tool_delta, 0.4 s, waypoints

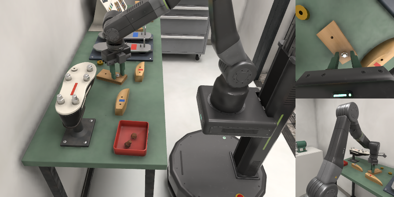R -117 566 813, 0 100 -1, 78 0 63, 33. Base. Camera 595, 1 65 76, 100 -2 0

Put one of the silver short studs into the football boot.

R501500500500500500467 B500500500
